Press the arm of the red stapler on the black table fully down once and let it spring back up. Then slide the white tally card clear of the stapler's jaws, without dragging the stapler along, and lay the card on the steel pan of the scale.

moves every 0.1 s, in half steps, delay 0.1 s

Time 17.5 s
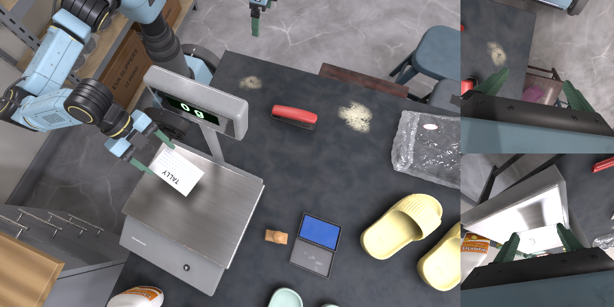C571 R448648294542585469560500580075e358632328 L517649411500600499536501593110e508606485

R516534463
R507530482e503508500
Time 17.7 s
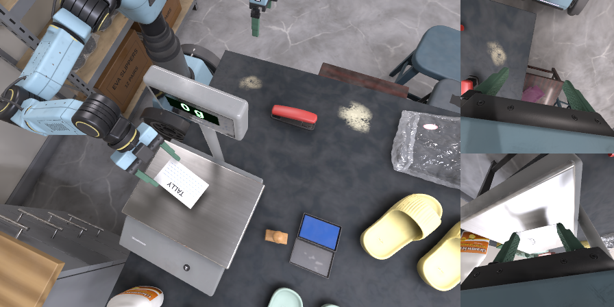C571 R451652289543584467561500579075e359630328 L517649411500600499536501593110e508606485

R504522493
R501512496498502499500
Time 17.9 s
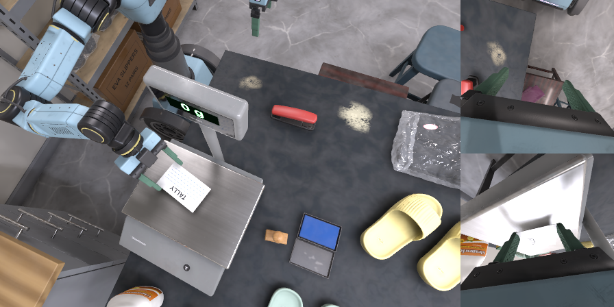C571 R451655287543584467561500579075e360631327 L517649411500600499536501593110e508606485

hold
hold
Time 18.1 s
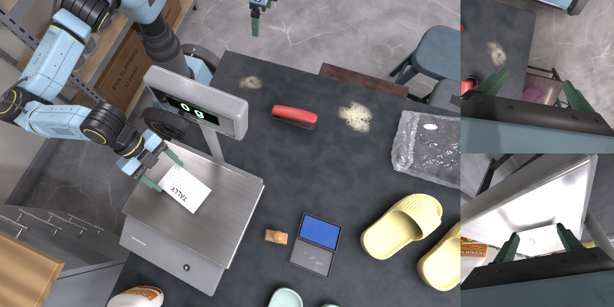C571 R451656287543584466562500578075e359631328 L517649411500600499536501593110e508606485

hold
R500500500500500500523
hold
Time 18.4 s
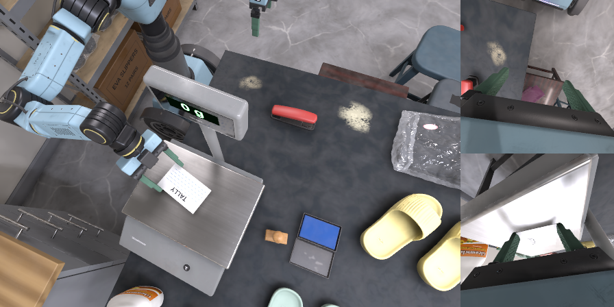C571 R451656287543584466562500578075e359631328 L517649411500600499536501593110e508606485

hold
hold
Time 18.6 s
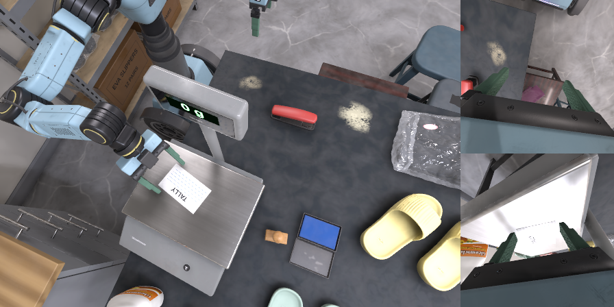C571 R451656287543584466562500578094e359631328 L517649411500600499536501593110e508606485

R500492500
R499480502
